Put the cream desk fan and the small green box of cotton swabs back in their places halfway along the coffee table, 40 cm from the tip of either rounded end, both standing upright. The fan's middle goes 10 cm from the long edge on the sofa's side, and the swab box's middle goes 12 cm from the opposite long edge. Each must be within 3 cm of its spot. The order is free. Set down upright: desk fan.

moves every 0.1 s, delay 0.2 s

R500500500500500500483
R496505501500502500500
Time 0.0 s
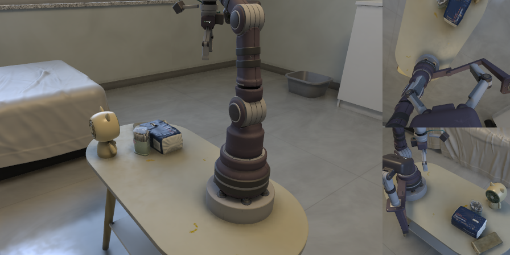C525 R512545462500600500515500599092e530518422

R489512504500505501500
R477524508500510502500
R465535512501515504500
R457544514501519505500
R453548516502521505500
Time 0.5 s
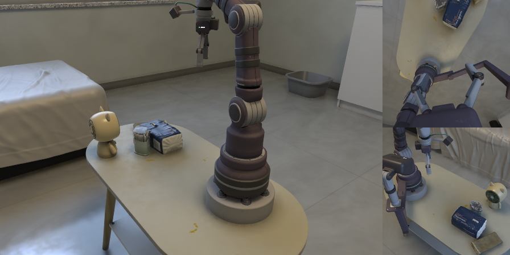C525 R506552464498600500524500597075e529518423

R452550516502521504500
R452549517503521504500
R452549516503521505500
R452548516503521505500
R453547516503521505500
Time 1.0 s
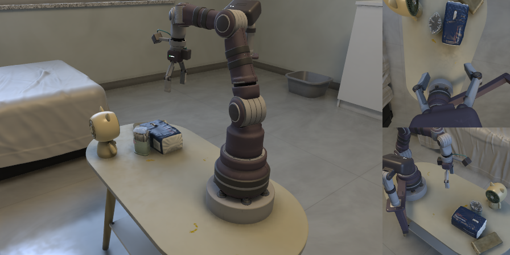C525 R487572470493600505551500586075e521523434

R454545516504520505500
R459541514504518504500
R465535512503515503500
R474527509502512502500
R481518507502508502500
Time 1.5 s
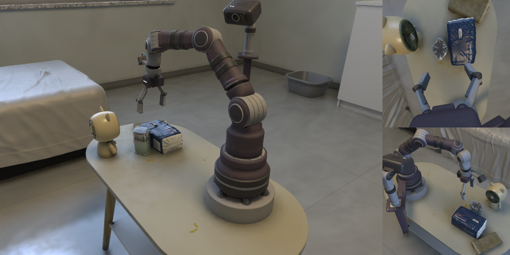C525 R469590476490599511573500569075e508534442

R489511504
R494505502501502501500
R498502501
hold
hold
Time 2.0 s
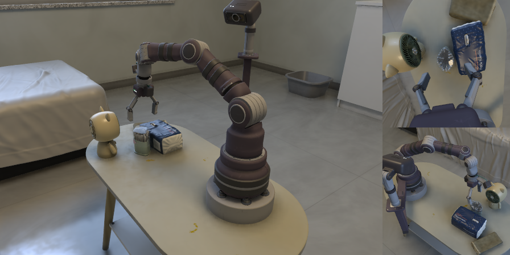C525 R464595478489599513577500563075e504539443

R499502500
R498510501
R497520501
R496528502
R496531503
R497528504
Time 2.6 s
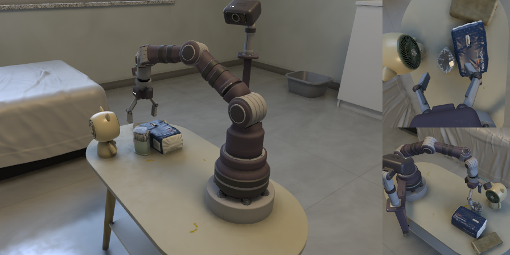C525 R463599478489598513577500563075e503542444

R498522503
R499513502
hold
R500502500
R500501500500500500477
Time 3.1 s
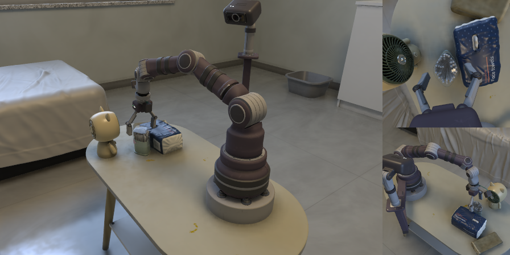C525 R462608479489599513577500563075e502547446

hold
hold
hold
hold
hold
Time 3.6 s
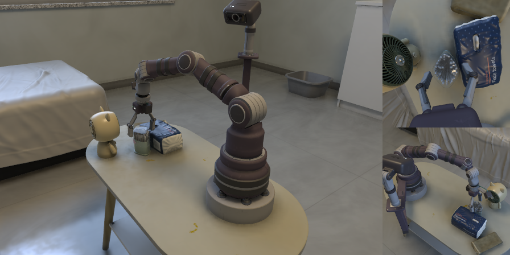C525 R462609479489599513577500563058e502547446

R500498500
R500490500500500500496
R500482500
R500479500
R500481500
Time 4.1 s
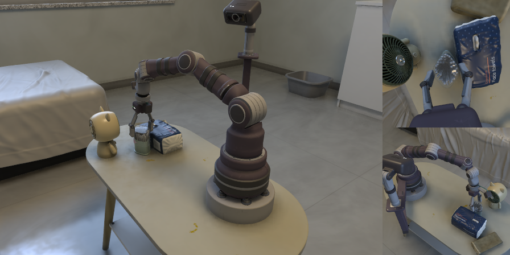C525 R462606479489599513577500563055e502546446

R499487500
hold
hold
hold
hold
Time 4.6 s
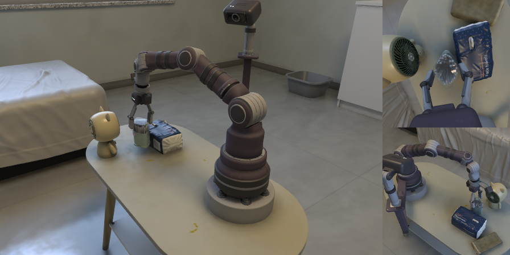C525 R462601479489599513577500563055e502544444

hold
hold
R504498491500504500500
R509496479500508500500
R517492462500513500500
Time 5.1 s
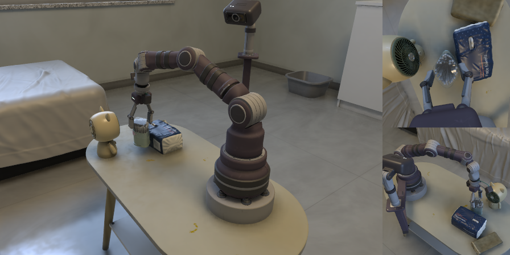C525 R462601479489598513578500563055e502543444

R525490450500517500500
R537490448500521500500
R548491454500523500500
R558494467500524499500
R566498480500524499500e538470467
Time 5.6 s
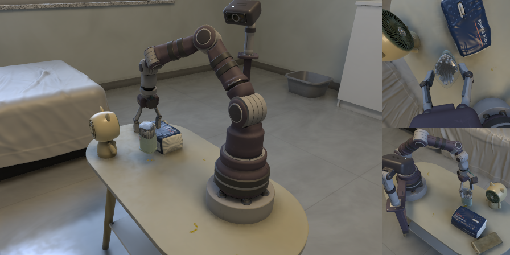C525 R476597460492598517592501539055e515529440

R571502490499523498500e532474458
R572505495499523499500e524481457
R563510501498523500500e515490473
R551517507499521500500e507497493
R533523509499515500500e498503512
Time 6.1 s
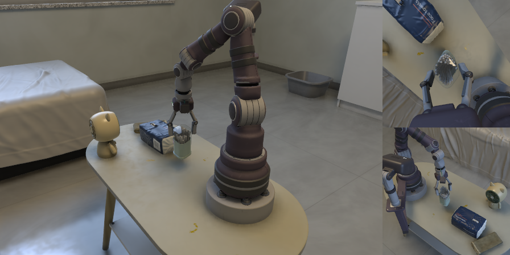C525 R503599457498598518600500508055e528519426

R518526508500509500500e493507521
R507522504e491508520
R502517502e492506515
R501510501
hold
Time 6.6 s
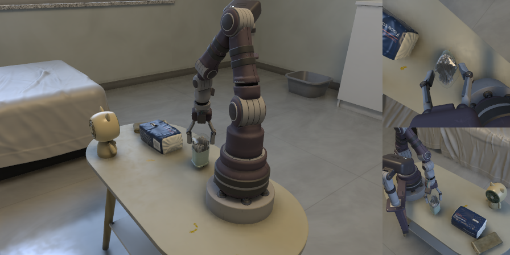C525 R510608459500598518600500497055e526521432

R500501500
hold
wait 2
R500500500500500500521
hold
hold
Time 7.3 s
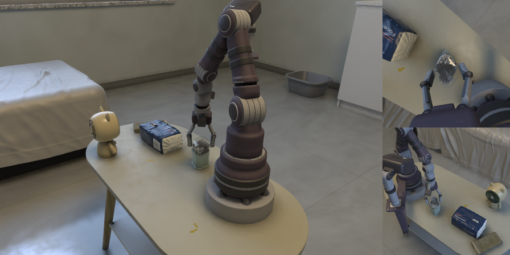C525 R510609460500598518600500497055e525521433

hold
hold
hold
R500494499500500500516
R500484498
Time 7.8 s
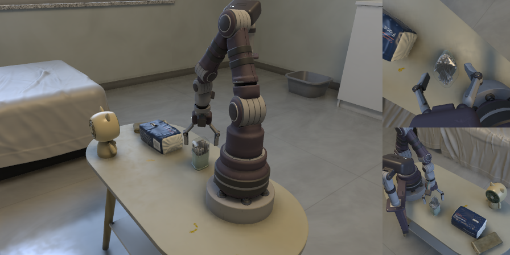C525 R510609460500598518600500497076e525521433

R492474498501498500500
R477466499504494500500
R459467502507490500500
R443474504510486500500
R433482505512483501500
